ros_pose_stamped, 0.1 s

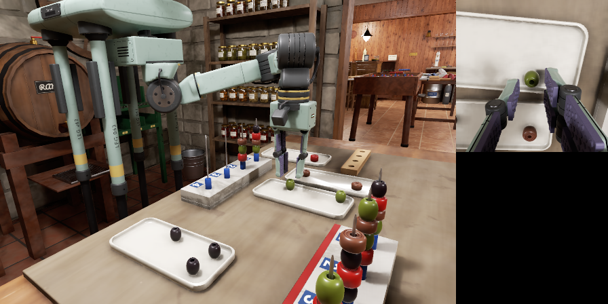R 712 -97 67, 0 0 -100, -100 -3 0, 28. Base. Camera 942 -661 291, -55 78 -29, 82 57 -3
pose: {position: {x: 0.7116, y: -0.0970, z: 0.0675}, orientation: {x: 0.718, y: -0.696, z: 0.000, w: 0.001}}
gripper: {position: 0.0278}
base: {forward: 0.0000, left: 0.0000, turn_left: 0.000}

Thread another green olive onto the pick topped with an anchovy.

pose: {position: {x: 0.7111, y: -0.0962, z: 0.0624}, orientation: {x: 0.718, y: -0.696, z: 0.000, w: 0.001}}
